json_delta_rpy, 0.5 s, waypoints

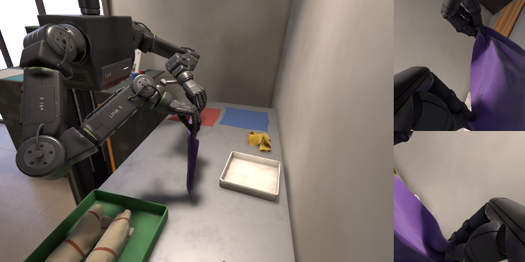R 453 -119 1051, 37 0 -93, 86 37 34, 0, tips 13 33 106, 19 41 105, 5 42 107, -11 39 102, -23 40 92. L 423 40 1050, 31 0 -95, -68 70 -22, 0, tips 9 -38 103, 17 -39 104, 4 -43 106, -11 -38 102, -23 -40 92. Base. Camera 613 -721 1383, -21 85 -48, 97 26 3

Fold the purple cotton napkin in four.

{"right": {"position": {"x": 28.3, "y": -2.0, "z": 48.3}, "rotation": {"roll": 0.1, "pitch": -4.0, "yaw": 0.0}, "grip": 0.01, "thumb": {"thumb_x": 2.8, "thumb_y": 29.9, "thumb_z": -13.9}, "index": {"index_x": -3.2, "index_y": -16.3, "index_z": -7.5}, "middle": {"middle_x": -0.8, "middle_y": -10.0, "middle_z": -5.4}, "ring": {"ring_x": 0.0, "ring_y": -0.2, "ring_z": -0.1}, "little": {"little_x": -0.4, "little_y": 0.8, "little_z": -0.1}}, "left": {"position": {"x": 52.2, "y": 1.0, "z": 49.2}, "rotation": {"roll": -1.5, "pitch": -4.9, "yaw": 3.7}, "thumb": {"thumb_x": 6.9, "thumb_y": -21.0, "thumb_z": -10.1}, "index": {"index_x": -1.5, "index_y": 13.1, "index_z": -6.3}, "middle": {"middle_x": -0.9, "middle_y": 8.5, "middle_z": -4.2}, "ring": {"ring_x": 0.0, "ring_y": -0.5, "ring_z": -0.1}, "little": {"little_x": 0.0, "little_y": -0.5, "little_z": -0.1}}, "base": {"forward": 0.0, "left": -0.1, "turn_left": 0.0}}
